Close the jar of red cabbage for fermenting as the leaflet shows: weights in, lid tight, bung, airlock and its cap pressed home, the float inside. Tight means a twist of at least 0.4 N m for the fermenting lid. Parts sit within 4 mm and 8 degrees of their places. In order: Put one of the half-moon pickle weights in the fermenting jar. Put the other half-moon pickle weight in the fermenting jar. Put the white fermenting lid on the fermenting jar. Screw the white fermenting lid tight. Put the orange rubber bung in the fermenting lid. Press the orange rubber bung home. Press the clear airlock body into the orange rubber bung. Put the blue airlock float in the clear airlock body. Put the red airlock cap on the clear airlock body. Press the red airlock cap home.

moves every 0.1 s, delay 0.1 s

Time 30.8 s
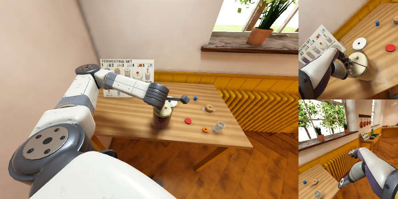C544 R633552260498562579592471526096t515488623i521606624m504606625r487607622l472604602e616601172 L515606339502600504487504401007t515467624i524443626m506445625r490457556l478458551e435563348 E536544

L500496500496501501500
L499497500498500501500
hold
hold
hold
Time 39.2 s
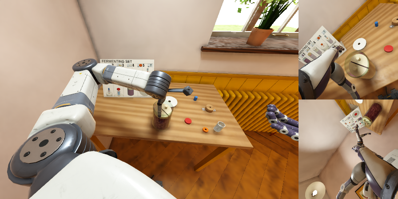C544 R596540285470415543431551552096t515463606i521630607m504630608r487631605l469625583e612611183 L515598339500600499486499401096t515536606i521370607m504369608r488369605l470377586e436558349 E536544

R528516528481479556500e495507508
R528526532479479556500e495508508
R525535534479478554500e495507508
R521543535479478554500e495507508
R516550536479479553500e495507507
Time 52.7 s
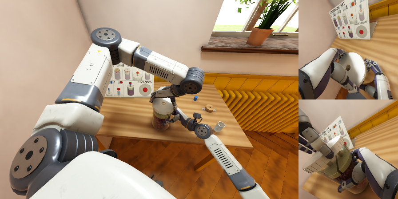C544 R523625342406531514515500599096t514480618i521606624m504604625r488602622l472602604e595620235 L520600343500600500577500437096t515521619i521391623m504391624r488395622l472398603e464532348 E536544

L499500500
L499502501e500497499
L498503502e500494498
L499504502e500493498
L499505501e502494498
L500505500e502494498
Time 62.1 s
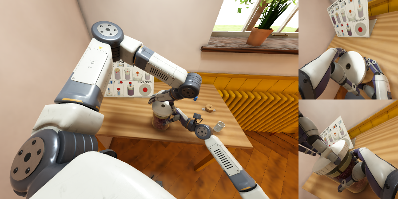C544 R524625342406531514515499599096t515481618i521608623m503605625r487603621l472602604e595620235 L520605342501600499578499437096t515523618i522384619m504386621r487385617l472390598e466528346 E536544

Ri499484504m500495500 L500501500500500500500t500496501i499501500m500501500r500505503l500504503
Rr500498500 L501501500t500489504i499506502m500502500r500505503l500502502
Rr500499500 Lt500480507i499511504m500506501r500504502
Lt500472507i499517506m500510502
Lt501469506i499518506m500511502r501505501
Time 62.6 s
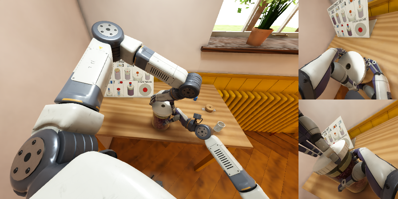C544 R524625342406531514515499599096t515482618i520607623m503606625r487603621l472602604e595620235 L520605343501600499578499437096t515517621i522386620m504387622r487392621l472396602e466528346 E536544

hold
Lt500471506
Lm501511502
hold
L500502500500510501500
L500502500500532500500e486495499
L500502500501550500500
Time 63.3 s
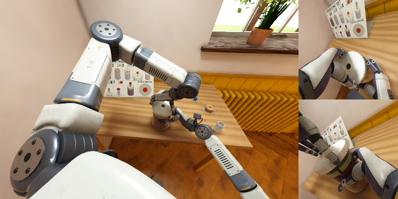C544 R523625342406531514515499599096t515483618i520607623m503606624r487604621l472602604e595620235 L520605343501600499571498429096t515516622i522386620m503388622r487392621l472396603e465528346 E536544

Rt503520506i500485504m500494501r500497501 L500503500501557500500e461497499
L500503500501557500500
L500502500501558500500e442508496
L500502500501558499500
L500503499501556499500e439517489
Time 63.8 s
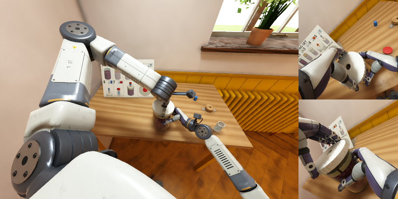C544 R524625342406531514515499599096t515483618i521607623m503606625r487603621l472602604e595620235 L520605342500600498477498403096t514516621i522387620m503388623r487393621l472396603e443527346 E536544

L499503500501554499500
L500502500501549499500
L499503500501544499500t501472506i498516505r502504501e470512489
L499503500501540499500
L500503500500537498500r502505501
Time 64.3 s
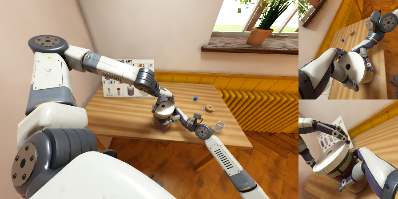C544 R524626342406531514515499599096t515483618i521607623m503606625r487603621l472602604e595620235 L520605342499600499410499456096t514517621i522388621m503388623r487393621l472396603e419535339 E536544

L500502500500535498500e491516499
L499502501500535498500e496525503
L499503501500537499500
L499502500500539498500
L500503500500543498500
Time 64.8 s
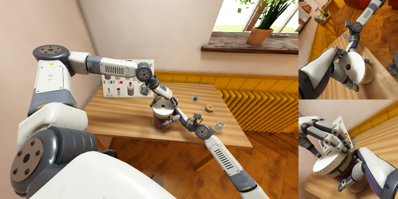C544 R524625342406531514515499599096t515483618i521607623m504606625r487603621l472602604e595620235 L520605342499600500402499519096t515518621i522389621m503389623r487394621l472396603e416542340 E536544

L499503501500548499500i497514504r502503501
L499503501500554499500
L500503500499556499500e544505517
L500503500498557499500
L500503501499558499500e550499512
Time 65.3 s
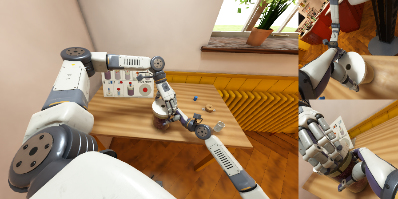C544 R524625342406531514515499599096t515483618i521607623m504606625r487603621l472602604e595620235 L519606342500600501455499589096t516518621i521389621m503390623r487394622l472396603e431546347 E536544

Rt502519506m501494501r500496501 L500503501499558500500
L500503501499557500500e549500506
L500503501499551500500
L500502500499530501500t496470506m503509502
L500502500499512501500t493471506
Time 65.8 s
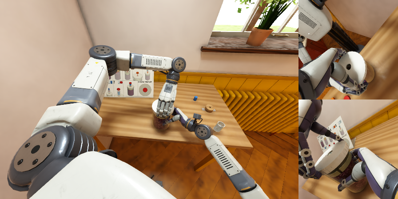C544 R523626342406531514515499599096t515483618i521607623m504606625r487603621l472602604e595620235 L519606343502600500546499589096t520518621i521388621m503390623r487395622l472396603e455546351 E536544

Lt489471505i499514504
hold
L500503500499503501500t488471505
L500503500499506501500
L500502500499508500500t487470505i499514504m504509501
